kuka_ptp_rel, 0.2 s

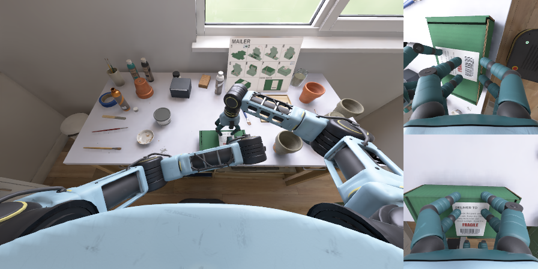R joints 60 32 -76 92 64 -88 144, 470 -114 838, 0 0 -100, 7 -100 0, 33, tips 18 -25 131, 19 25 131, -19 27 131, -19 -27 131. L joints 33 -11 -75 91 6 -105 79, 359 -131 854, 41 2 -91, -91 -5 -41, 31, tips 18 24 131, 19 -23 131, -19 -23 131, -19 24 131. Torso joints 712. Base. Head 1 60. Camera 116 1 1396, 51 1 -86, 1 -100 0

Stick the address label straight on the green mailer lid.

R: GRIP(33.3)
R: SET_middle({middle_x 0.0, middle_y -0.9, middle_z 0.0})
R: SET_ring({ring_x 0.0, ring_y 1.0, ring_z 0.0})
L: PTP_REL {A1 -0.25, A2 0.24, A3 -0.79, A4 1.06, A5 -0.57, A6 -0.33, A7 0.24}
L: GRIP(30.8)
